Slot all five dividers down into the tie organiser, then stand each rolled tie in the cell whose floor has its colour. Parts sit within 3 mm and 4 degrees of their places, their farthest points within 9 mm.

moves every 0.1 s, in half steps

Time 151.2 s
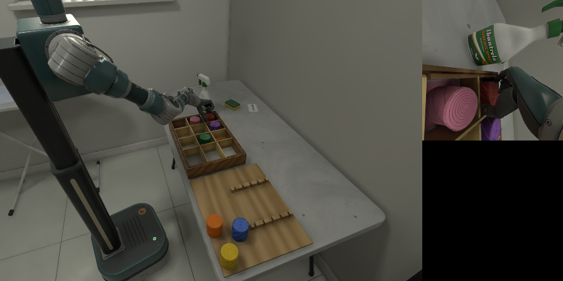C539 R499686535547587483537498593038t515510624i515584625m506543574r490540566l478539560e457618442

R499446489500502500500
R501440469500508500500
R501446444500514500500
R500462419500520500500
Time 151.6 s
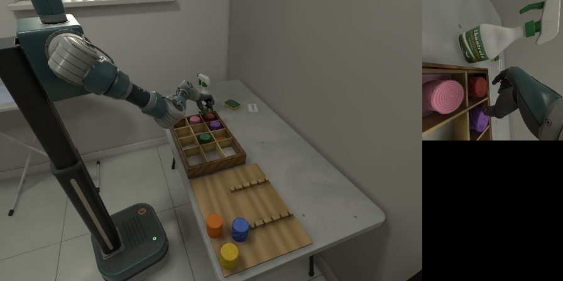C539 R499676530546587481541498591038t515510624i515584625m506543574r490540566l478539560e462619435

R501472405500524500500
R504482397500528500500e514514423
R504488390500530500500e511512422
R504490385498530501500
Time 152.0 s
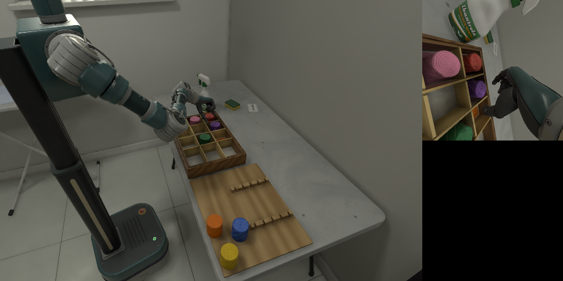C539 R500671509542587474557497582038t515510624i515584625m506543574r490540566l478539560e465622418

R503492383498530501500
R502494382498532501500
R504498381500532500500
R504498381500532500500e495498418
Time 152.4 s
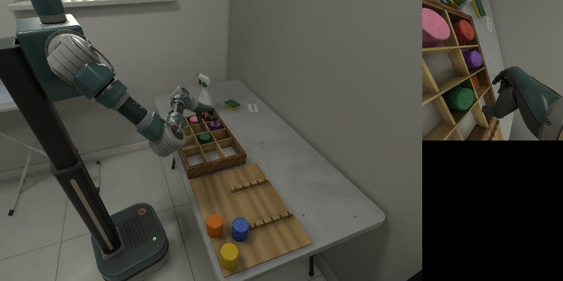C539 R501670485535587466573498568038t515510624i515584625m506543574r490540566l478539560e464624401

R504498381500532500500e495492418
R504496381498532501500
R504498381498530501500
R505498382500530500500
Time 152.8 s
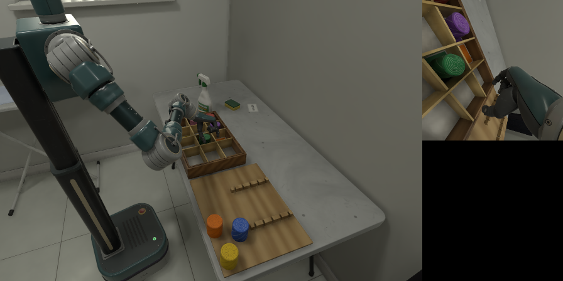C539 R501669461526588460586498551038t515510624i515584625m506543574r490540566l478539560e462622384

R504500381500532500500
R504500381500532500500e489470419
R505500380500530500500
R505500380500530500500
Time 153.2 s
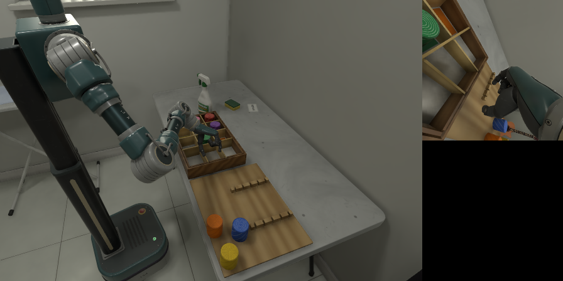C539 R502670436517588456595498532038t515510624i515584625m506543574r490540566l478539560e459617368

R504502381498532501500
R504502381498532501500
R505502380500532500500
R505502380500530500500e491436432
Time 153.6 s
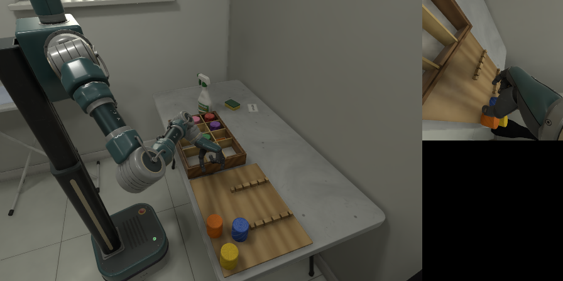C539 R503670412506588454599498511038t515510624i515584625m506543574r490540566l478539560e455608353

R504504381500530500500
R504504385500530500500
R502506391500528500500
R504508397499526498500
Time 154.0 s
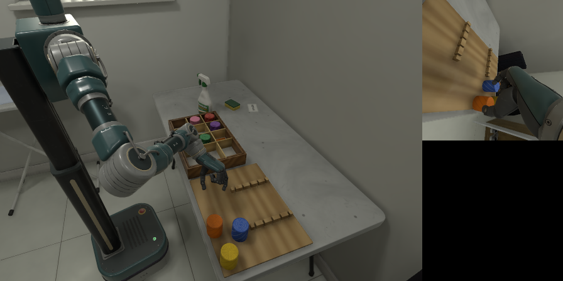C539 R504671391498589454600499492038t515510624i515584625m506543574r490540566l478539560e453595342

R504510401499524498500
R503514411500524500500
R502518423500520500500
R499524445500514500500
